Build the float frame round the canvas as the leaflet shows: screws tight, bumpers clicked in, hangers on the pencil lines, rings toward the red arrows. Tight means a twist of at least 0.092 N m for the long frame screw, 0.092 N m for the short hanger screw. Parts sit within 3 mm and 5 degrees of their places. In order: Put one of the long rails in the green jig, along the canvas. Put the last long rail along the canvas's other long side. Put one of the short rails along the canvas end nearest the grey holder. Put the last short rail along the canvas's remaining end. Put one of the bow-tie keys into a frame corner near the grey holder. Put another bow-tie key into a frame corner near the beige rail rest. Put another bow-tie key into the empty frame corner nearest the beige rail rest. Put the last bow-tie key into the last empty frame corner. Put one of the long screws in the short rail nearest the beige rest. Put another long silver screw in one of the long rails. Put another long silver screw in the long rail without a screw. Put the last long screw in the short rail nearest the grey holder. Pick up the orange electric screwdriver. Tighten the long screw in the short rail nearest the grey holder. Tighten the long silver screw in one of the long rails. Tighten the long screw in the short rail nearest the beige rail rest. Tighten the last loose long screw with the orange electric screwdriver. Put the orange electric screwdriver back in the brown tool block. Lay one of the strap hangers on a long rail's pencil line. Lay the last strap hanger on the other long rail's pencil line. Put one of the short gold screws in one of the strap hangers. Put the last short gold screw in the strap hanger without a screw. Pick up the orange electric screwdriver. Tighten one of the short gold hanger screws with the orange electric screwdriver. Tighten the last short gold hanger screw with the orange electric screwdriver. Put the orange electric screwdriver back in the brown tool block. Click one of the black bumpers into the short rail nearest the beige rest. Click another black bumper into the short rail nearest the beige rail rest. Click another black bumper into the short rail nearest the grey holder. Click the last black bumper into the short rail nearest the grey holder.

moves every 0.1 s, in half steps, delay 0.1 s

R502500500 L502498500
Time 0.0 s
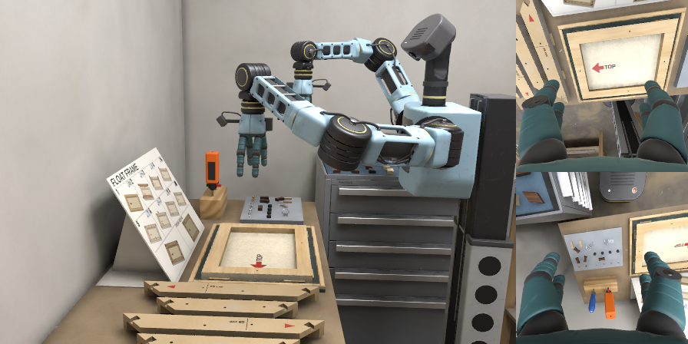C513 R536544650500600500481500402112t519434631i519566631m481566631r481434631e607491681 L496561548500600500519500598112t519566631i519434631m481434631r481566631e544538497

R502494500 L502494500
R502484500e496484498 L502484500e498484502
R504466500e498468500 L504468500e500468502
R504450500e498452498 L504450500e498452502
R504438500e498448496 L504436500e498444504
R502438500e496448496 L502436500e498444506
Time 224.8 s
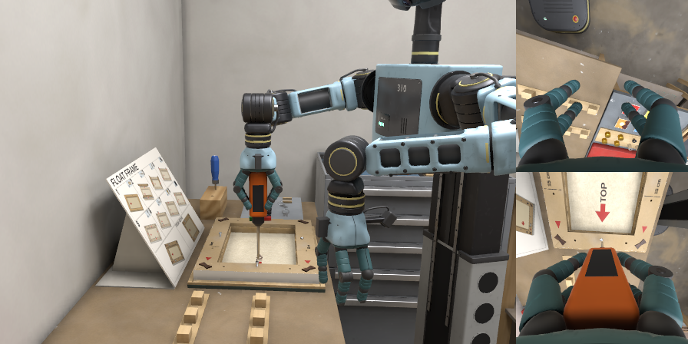C513 R499578523501600501600499500035t519475629i519526630m481522630r481478629e512531598 L534590441500600500523500403059t518538631i519462631m481462631r481538631e605522415

R500504508
hold
Ri500458476m500455470r500537479
R502498502
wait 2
R502502504
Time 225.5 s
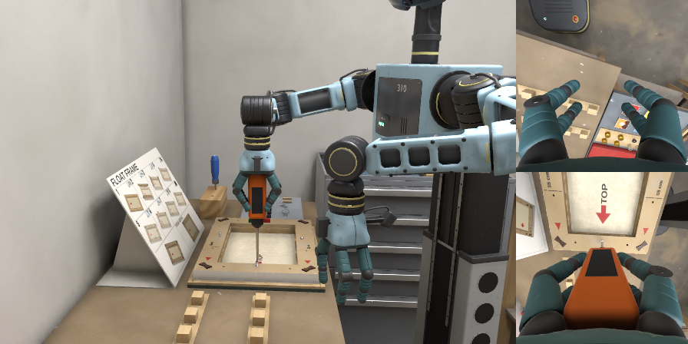C513 R498579524501600501600499500035t519475629i519526630m481522630r481478629e512531598 L533590441500600500523500403059t518538631i519462631m481462631r481538631e605522415

R502508502
R500514502
R500518502
R502520504
R502518504
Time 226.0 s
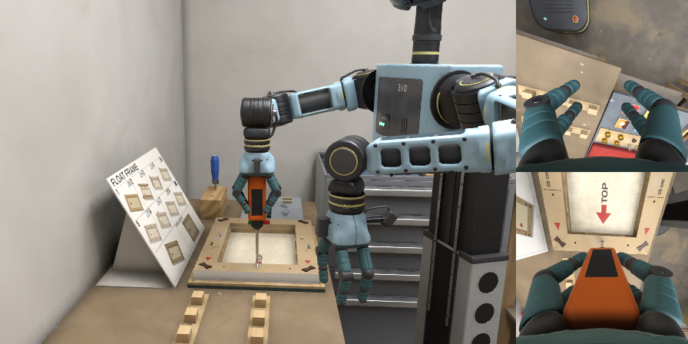C513 R498581524501600501600499500035t519475629i519526630m481522630r481478629e512531598 L534590441500600500523500403059t518538631i519462631m481462631r481538631e605522415

R500514504r500538478
hold
R500512502
hold
hold
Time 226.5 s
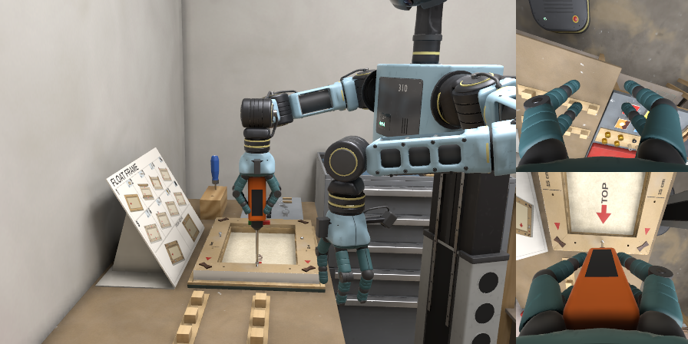C513 R498581524501600501600499500035t519475629i519526630m481522630r481478629e512532598 L534590441500600500523500403059t518538631i519462631m481462631r481538631e604522415

hold
hold
R502510504
hold
R502510504
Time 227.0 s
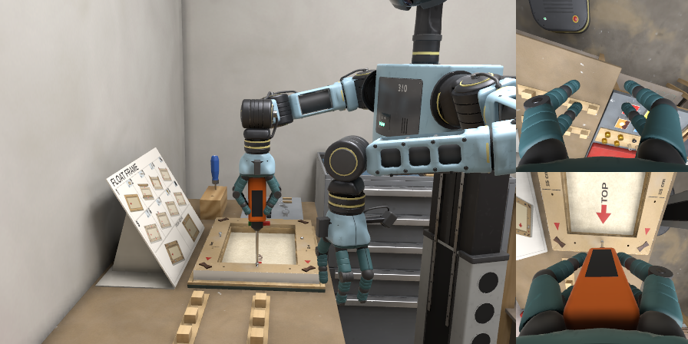C513 R498581524501600501600499500035t519475629i519526630m481522630r481478629e512532598 L534590441500600500523500403059t518538631i519462631m481462631r481538631e605522415

hold
hold
hold
hold
hold
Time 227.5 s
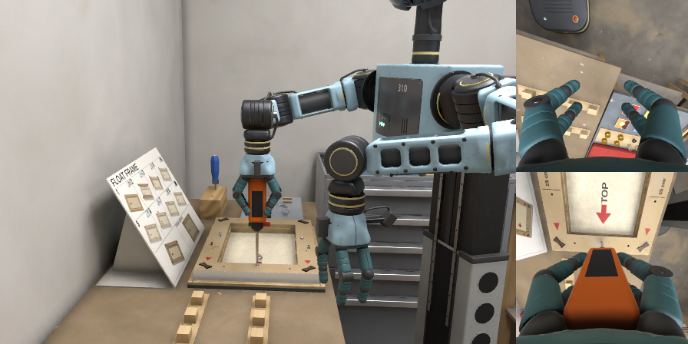C513 R498582524501600501600499500035t519475629i519526630m481522630r481478629e512532598 L534590441500600500523500403059t518538631i519462631m481462631r481538631e605522415

hold
R500508502
R500510502
hold
R502510504
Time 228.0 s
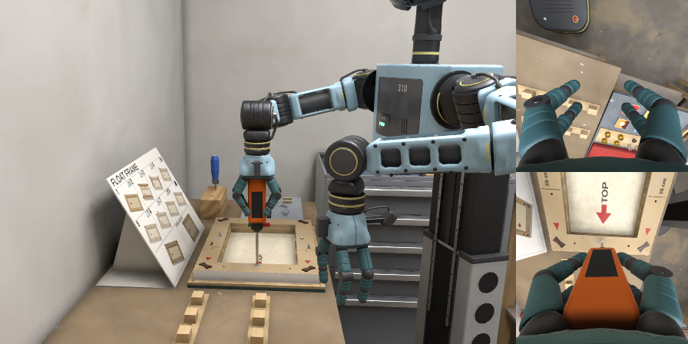C513 R498582524501600501600499500035t519475629i519526630m481522630r481478629e512532598 L534590441500600500523500403059t518538631i519462631m481462631r481538631e605522415

hold
hold
hold
hold
hold
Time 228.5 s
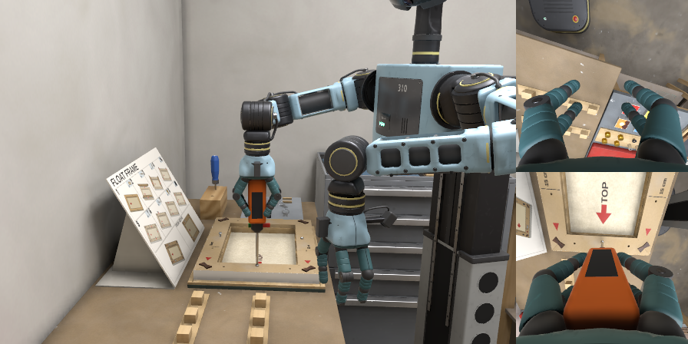C513 R498583524501600501600499500035t519475629i519526630m481522630r481478629e512532598 L534590441500600500523500403059t518538631i519462631m481462631r481538631e605522415

R502508502
R502508502
hold
R502510504
hold
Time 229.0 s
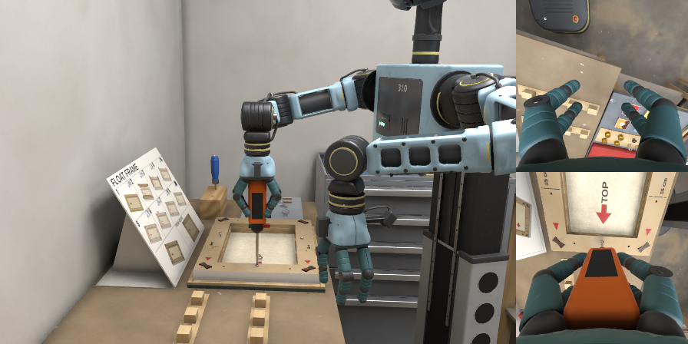C513 R498583524501600501600499500035t519475629i519526630m481522630r481478629e512532598 L534590441500600500523500403059t518538631i519462631m481462631r481538631e605522415

hold
R500512502
hold
hold
hold
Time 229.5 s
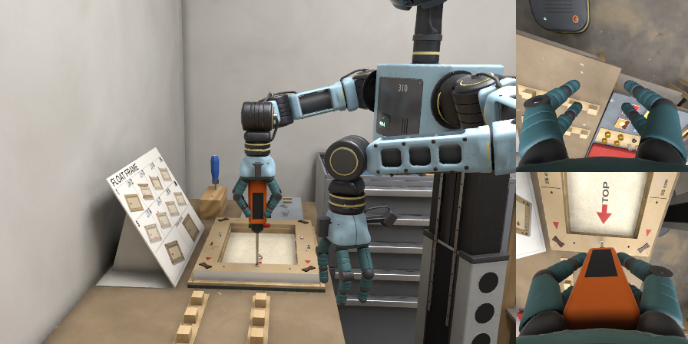C513 R498583524501600501600499502035t519475629i519525630m481522630r481478629e512532598 L534590441500600500523500403059t518538631i519462631m481462631r481538631e605522415

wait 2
R500510504500498498500
R500508504500492498500
R502506504500486500500
R502504506498484500500
R502504506498486500500
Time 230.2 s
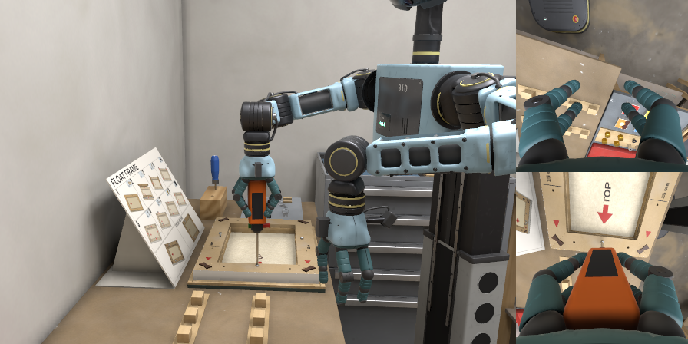C513 R498583524501600501600499506035t519475629i519526630m481522630r481478629e512532598 L534590441500600500523500403059t518538631i519462631m481462631r481538631e605522415

hold
hold
hold
R502486502
R498470508
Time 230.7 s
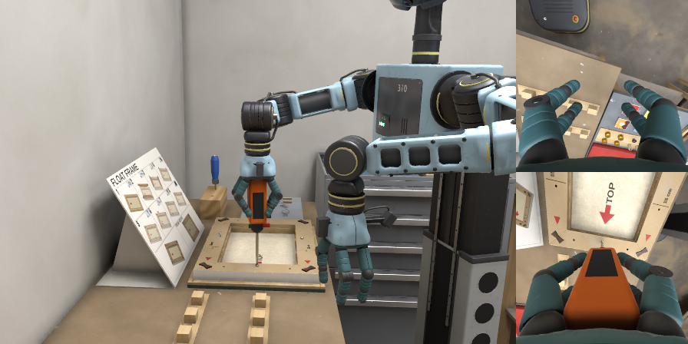C513 R498583524501600501599499513035t519475629i519526630m481522630r481478629e512532599 L534590441500600500523500403059t518538631i519462631m481462631r481538631e605522415

R485454531500504500500
R471452563500508500500
R456466592502510500500
R445480611502512500500
R440492619502512500500
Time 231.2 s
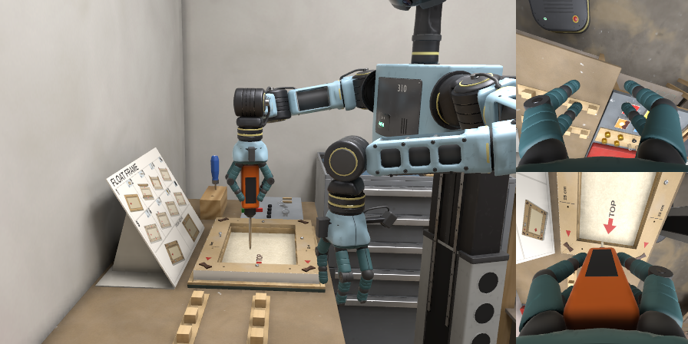C513 R493575534501600501600499508035t519475629i519526630m481522630r481478629e512529606 L534590441500600500523500403059t518538631i519462631m481462631r481538631e605522415

R438496621502514500500
R438496621502512500500
R442496621502512502500
R444500617502512502500
R449504611500512502500
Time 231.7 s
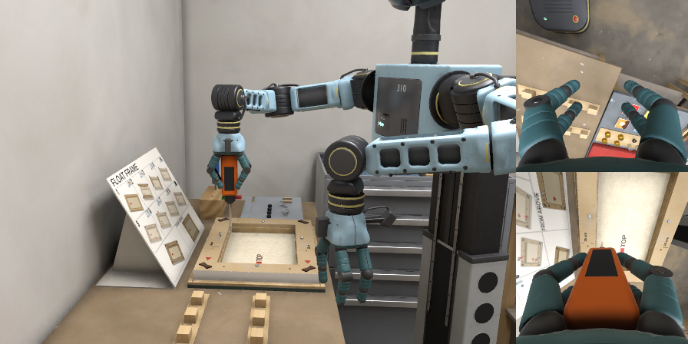C513 R478575563501600502600499498035t519475629i519526630m481522630r481478629e517527627 L533590441500600500523500403059t518538631i519462631m481462631r481538631e605522415

R462510580500510500500
R478516547
R493512518
hold
R504498500502500502500
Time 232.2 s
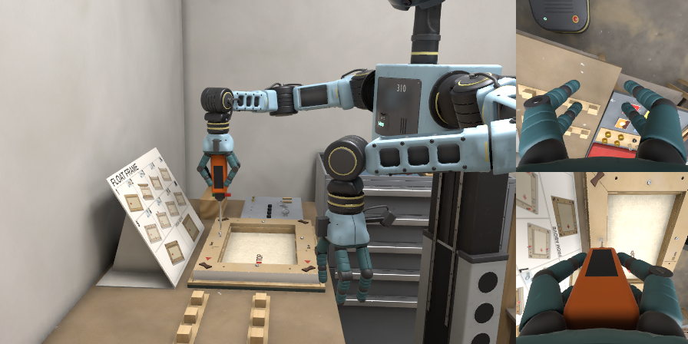C513 R473578574501600501600499494035t519475629i519526630m481522630r481478629e520527633 L533590441500600500523500403059t518538631i519462631m481462631r481538631e605522415

hold
hold
hold
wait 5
R502502504
R500506506
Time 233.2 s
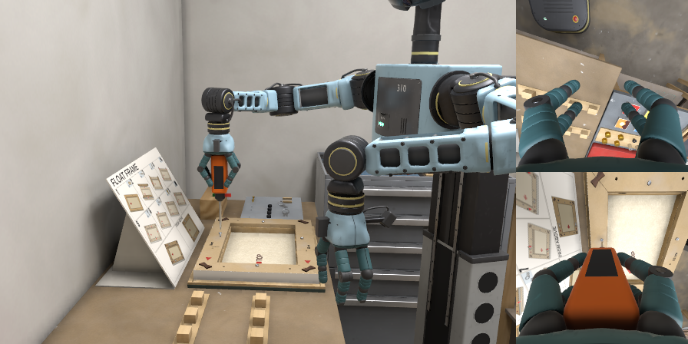C513 R473578573501600502600500494035t519475629i519526630m481522630r481478629e520527633 L533590441500600500523500403059t518538631i519462631m481462631r481538631e605522415

R500508506
R500506504
hold
hold
hold
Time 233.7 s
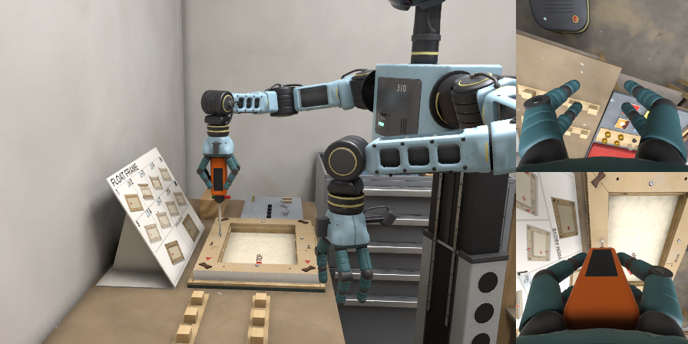C513 R472580574501600502600500494035t519475629i519526630m481522630r481478629e520528633 L533590441500600500523500403059t518538631i519462631m481462631r481538631e605522415

R504496500
hold
R504502500
R504508502
R504516502
R504518502
R504520502
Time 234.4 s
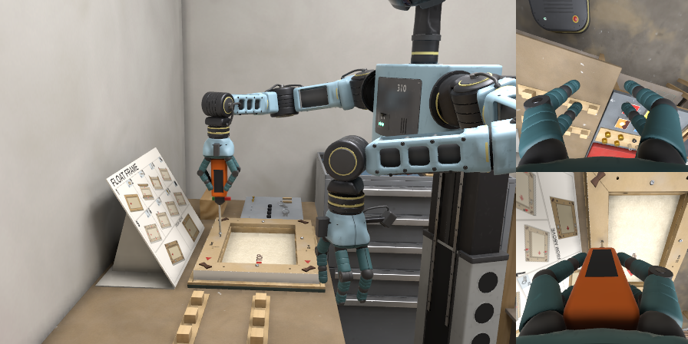C513 R473581574500600502600500494035t519475629i519526630m481522630r481478629e520528633 L534590441500600500523500403059t518538631i519462631m481462631r481538631e605522415

R502518502
R500514502
hold
hold
hold
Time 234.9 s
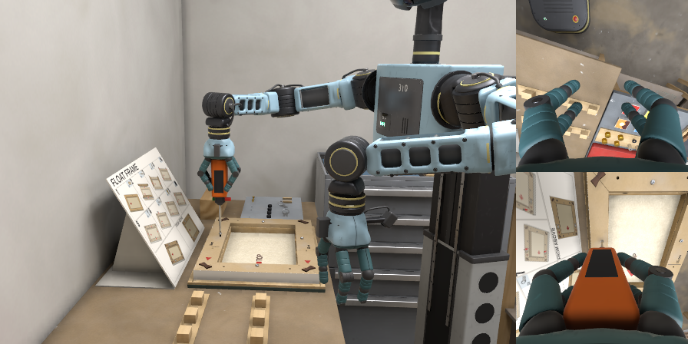C513 R473581574500600503600500494035t519475629i519526630m481522630r481478629e520528632 L534590441500600500523500403059t518538631i519462631m481462631r481538631e604522415

hold
hold
hold
R502512502
hold
